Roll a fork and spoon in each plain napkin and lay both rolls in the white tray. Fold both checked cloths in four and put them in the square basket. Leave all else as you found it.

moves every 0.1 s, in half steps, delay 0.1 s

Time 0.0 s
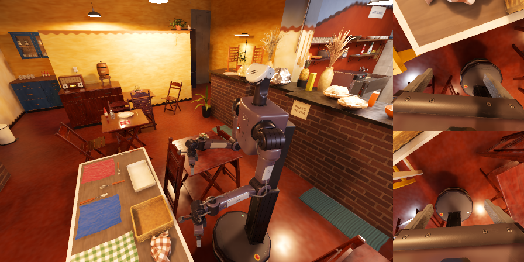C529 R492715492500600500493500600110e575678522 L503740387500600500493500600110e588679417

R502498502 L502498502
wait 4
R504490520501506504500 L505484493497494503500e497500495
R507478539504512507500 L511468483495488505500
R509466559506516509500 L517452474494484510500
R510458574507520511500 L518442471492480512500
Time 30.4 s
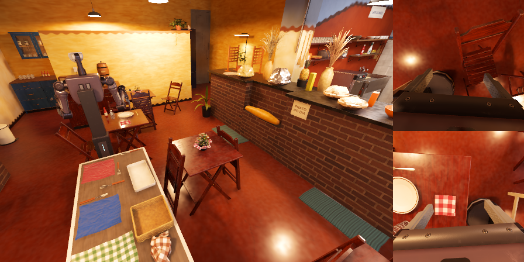C529 R263697811517598512558500419110e276677723 L087697731479598497488500599110e151678667

B499550499
B499548500
B499545500
B499543500
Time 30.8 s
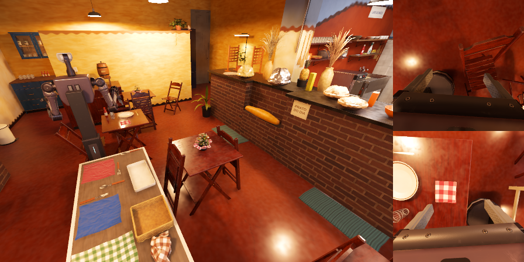C529 R243697801517598512558500419110e256677713 L067697721479598497488500599110e131678658

B499541500
B499539500
B499536500
B499533500
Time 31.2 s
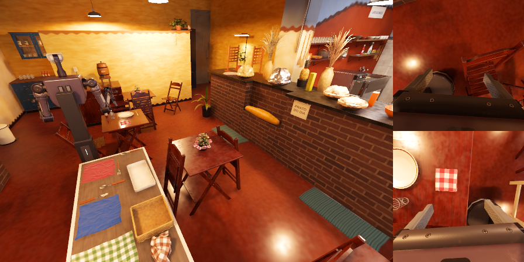C529 R226697793517598512558500419110e239677705 L050697713479598497488500599110e115678649

B499531500
B499528499
B499525499
B499523500
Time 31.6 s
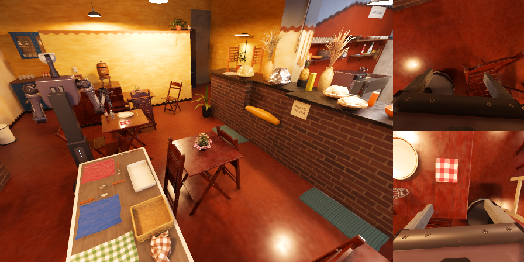C529 R214697786517598512558500419110e227677699 L038697707479598497488500599110e102678643

B499520500
B500517500
B500514500
B500511500
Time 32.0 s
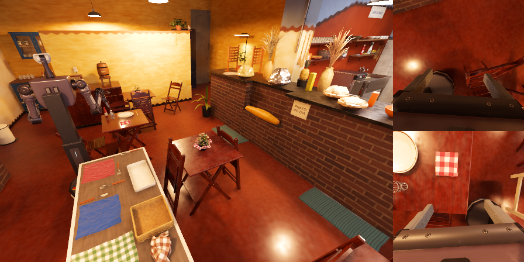C529 R206697782517598512558500418110e219677694 L030697703479598498488500599110e094678639

B500509500
B500506500
hold
B498501497
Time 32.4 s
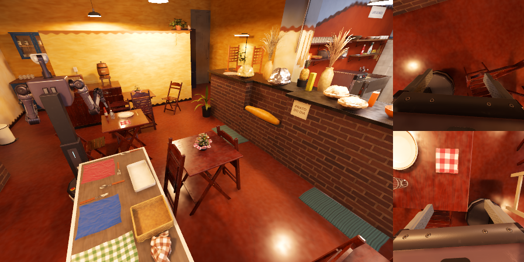C529 R202697780517598512558500418110e215677693 L026697701479598497488500599110e090678637

B496503490
B493506481
B490510472
B486513464
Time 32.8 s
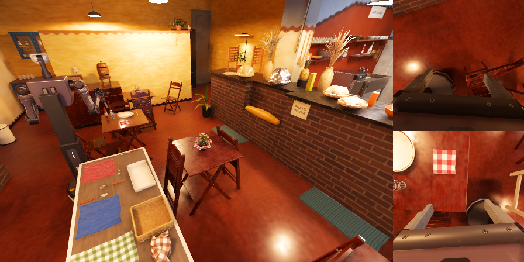C529 R206698777517598511555500417110e216677689 L028697703479598498491500600110e090678637

B483516456
B481518449
B479520442
B477522436
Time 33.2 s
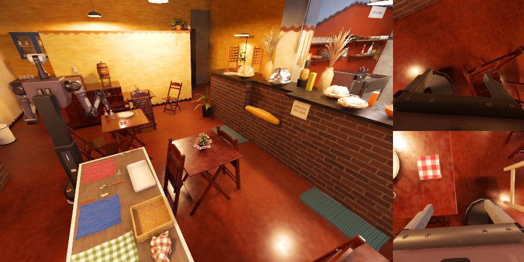C529 R219697760519598509544500410110e217677671 L032697710479598501504500600110e085678637

B475524431
B474526427
B473528424
B472528422
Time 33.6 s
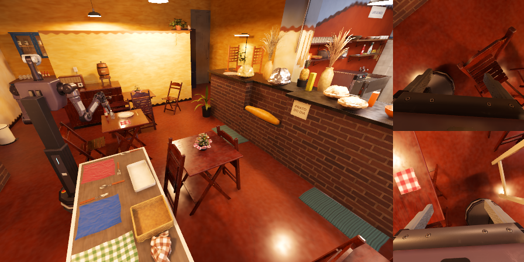C529 R235697731520598505524500403110e214677644 L042697721479598505525500597110e078678638

B471529420
B471529420
B472528421
B473527423
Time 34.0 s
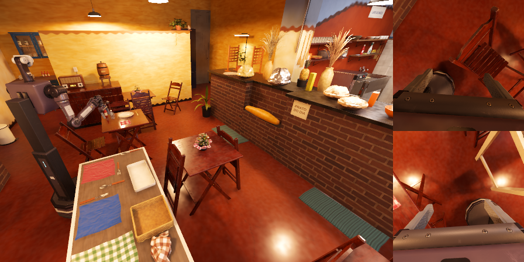C529 R245697693521598500500500400110e204677614 L055697730481598510548500588110e070678641

B474527425
B475525429
B476523434
B478521439
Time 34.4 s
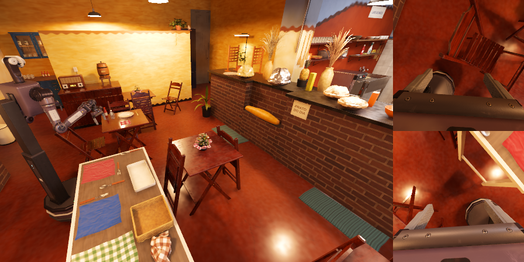C529 R246697660520598496479500402110e188677589 L068697736484598514565500576110e064678647

B480519446
B483516453
B485514461
B488511469
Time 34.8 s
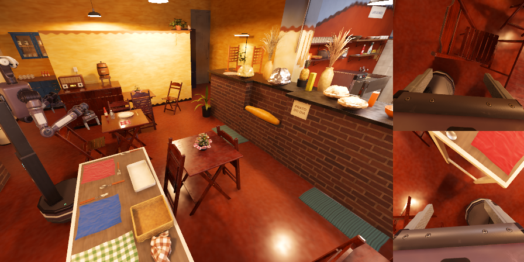C529 R240697629519598492461500408110e172677573 L081697738487598517578500562110e060678651

B491508477
B495504485
hold
B501498495
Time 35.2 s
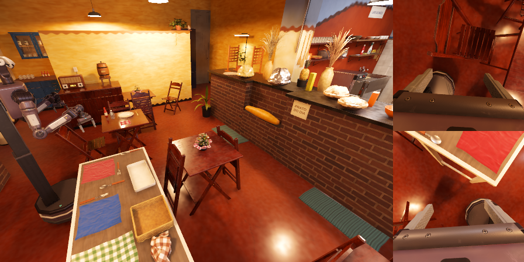C529 R237697618519598490454500411110e165677567 L086697739488598517583500556110e059678653

B502495488
B502491478
B503487469
B504483460
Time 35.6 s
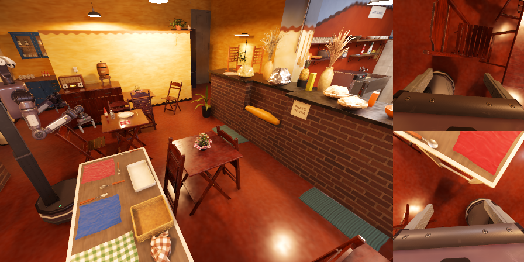C529 R239697613518598489451500413110e165677564 L093698739489598518585500553110e063678653

B505480452
B505477445
B506474439
B507472434
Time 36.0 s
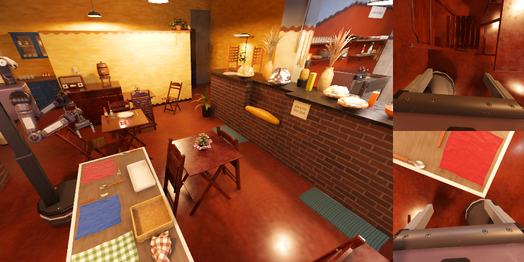C529 R248697589516598487439500421110e167677551 L121697734492598519592500540110e079678654

B507470429
B507469425
B507467422
B507467421
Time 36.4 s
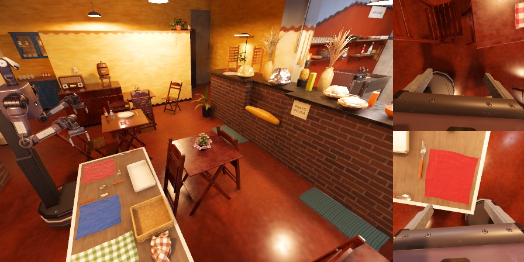C529 R254697551513598484423500436110e167677532 L162697721496598521598500520110e103678652

B507466420
B507467421
B507467423
B506468425
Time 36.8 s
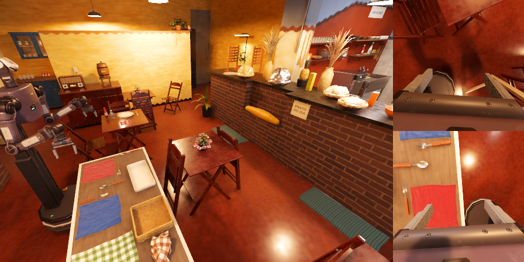C529 R251697508509598481410500457110e162677510 L203697695501598521600500495110e129678643

B506470429
B506472433
B506475439
B506478445
